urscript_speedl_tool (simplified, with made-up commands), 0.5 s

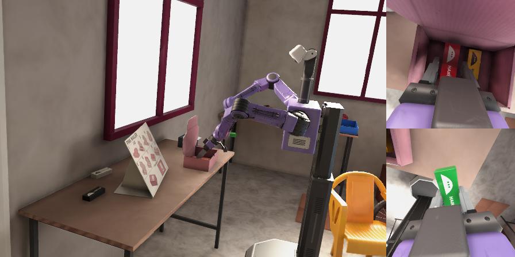R 282 578 2331, 0 100 0, -10 0 99, 40. L 104 665 2066, -55 82 16, 29 0 96, 54. Base. Camera 731, 2 23 97, 100 -9 0

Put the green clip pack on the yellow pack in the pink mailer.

right: speedl(in_tool([0.111, -0.130, 0.019, -0.03, -0.02, 0.25]), a=5)
right: rq_move(151)
left: speedl(in_tool([0.132, 0.039, -0.221, -0.24, -0.31, 0.41]), a=5)
left: rq_move(124)
set_base([0.000, 0.000, 0.000])
